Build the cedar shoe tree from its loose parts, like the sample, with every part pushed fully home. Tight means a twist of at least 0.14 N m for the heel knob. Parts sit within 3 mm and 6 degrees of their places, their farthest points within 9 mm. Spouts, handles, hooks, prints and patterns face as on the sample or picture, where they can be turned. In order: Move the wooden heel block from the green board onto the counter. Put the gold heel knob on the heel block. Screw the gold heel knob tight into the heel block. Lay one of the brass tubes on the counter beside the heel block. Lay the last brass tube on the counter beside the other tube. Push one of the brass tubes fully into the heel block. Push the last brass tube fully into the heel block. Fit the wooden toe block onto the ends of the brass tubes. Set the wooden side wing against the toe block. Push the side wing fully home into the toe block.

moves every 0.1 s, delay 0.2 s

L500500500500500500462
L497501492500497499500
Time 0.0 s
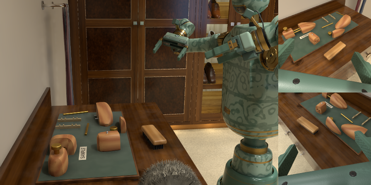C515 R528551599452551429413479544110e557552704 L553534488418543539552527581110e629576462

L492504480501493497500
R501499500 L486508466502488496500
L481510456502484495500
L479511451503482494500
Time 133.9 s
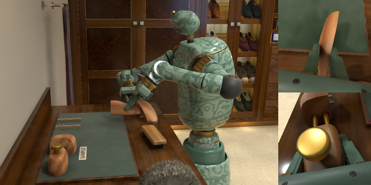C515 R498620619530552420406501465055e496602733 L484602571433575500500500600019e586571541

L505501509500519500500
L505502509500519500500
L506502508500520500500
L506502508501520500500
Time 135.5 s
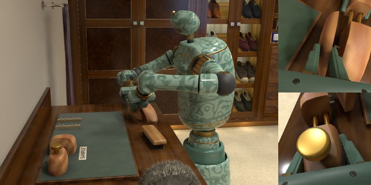C515 R498620619530552420406501465055e496602733 L493609583475575562592500538019e579567541

hold
L501503500
hold
hold
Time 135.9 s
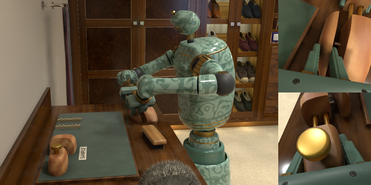C515 R498620619530552420406501465055e496602733 L494613583476574563594500535019e578567541

L503502502499500500500
L506501503499501501500
hold
hold
L501501501
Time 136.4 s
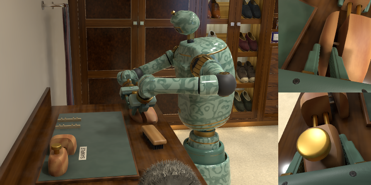C515 R498620619530552420406501465055e496602733 L495613584476574562594502534019e580568540

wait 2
L502501501500499499500
L503501502501499499510
L503501502501499500505
L502501501500500500500
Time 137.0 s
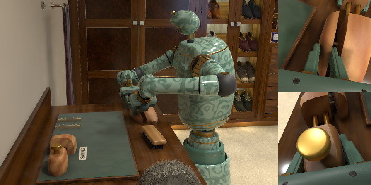C515 R498620619530552420406501465055e496602733 L495613584476574562594502535019e580568541

hold
L500498500
L501493497
L502486495
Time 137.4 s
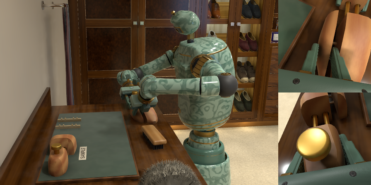C515 R498620619530552420406501465055e496602733 L496613584475574562594502535024e581569541

L502483494
L503484494
L505485500502500500500
L509488509504500501540
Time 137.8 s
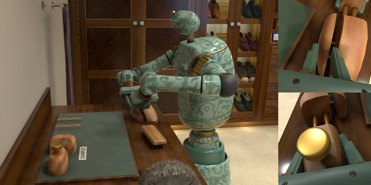C515 R498620619530552420406501465055e496602733 L497608583475574562594502535024e582569541

L515497517507500502540
L518507521509501502540
L514513515508501502540
L507514508505500501525
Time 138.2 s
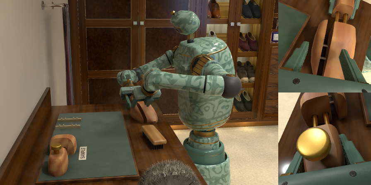C515 R498620619530552420406501465055e496602733 L500604585474570566594501535064e586571541

L503509503
hold
hold
L500500500
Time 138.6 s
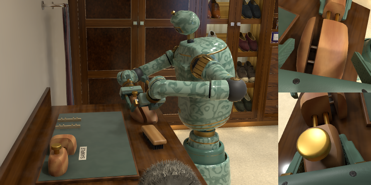C515 R498620619530552420406501465055e496602733 L504609590474564572594500535110e590574541

L500501501
L498508505
L496515510500499500500
L497519509
L499519506500499501487
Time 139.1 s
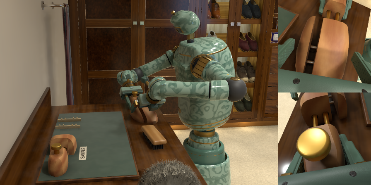C515 R498620619530552420406501465055e496602733 L504611591474564572594500535110e590573541

L502512503
L504503502500500500485
L504502502
L504501502
